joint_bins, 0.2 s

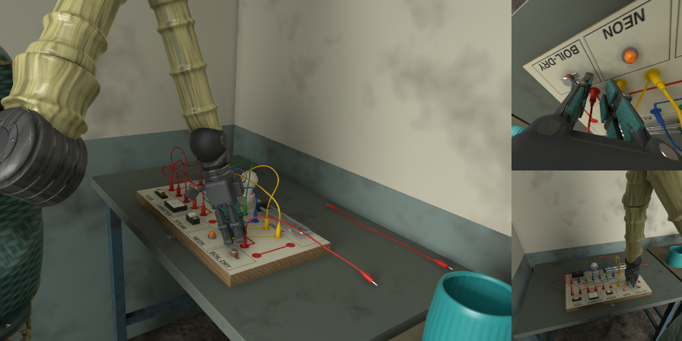R joints 145 -9 -14 140 -15 1 79, 498 -346 65, 10 -28 -96, 93 36 -1, 24. Torso joints 574. Base. Camera -362 -818 566, 85 42 -33, 46 -89 5

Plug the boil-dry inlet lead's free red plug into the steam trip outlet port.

149 153 136 125 124 98 120 54 128 128 128 128
